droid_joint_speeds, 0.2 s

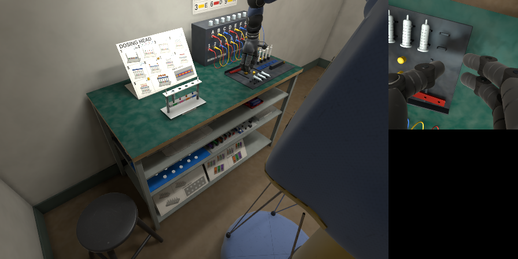R joints 123 55 -136 118 -72 5 51, 639 -434 912, -2 -12 -99, -10 99 -12, 24, tips 0 -24 177, 15 23 178, -15 22 178. Torso joints 672. Base. Camera 26 554 1474, 54 -49 -68, -67 -74 -1

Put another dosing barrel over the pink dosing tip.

[0.03, 0.30, -0.18, -0.08, 0.01, -0.19, 0.07, 0.84, 0.000, 0.000, 0.000, 0.000, 0.000, 0.000, 0.000, 0.000, 0.000, -0.003, 0.000, 0.000, 0.00]
